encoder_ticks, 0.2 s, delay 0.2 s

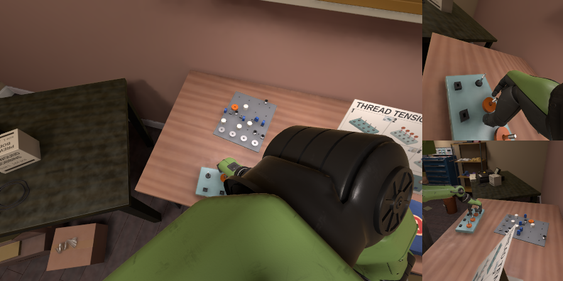R joints -43 18 120 -40 26, 241 -233 44, 1 4 -100, 99 -14 0, 29, tips 15 16 124, 15 78 125, 7 43 74, -10 40 66. Torso joints 849. Base. Head -40 62. Camera 99 -42 785, 36 -30 -88, -64 -77 0
1554,2256,3413,1591,2339,29,15,16,124,15,78,125,7,43,74,-10,40,66,849,0,0,2048,1593,2753

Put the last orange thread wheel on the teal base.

1543,2285,3464,1552,2369,30,15,16,124,15,78,125,7,43,74,-10,40,66,849,0,0,2048,1594,2753
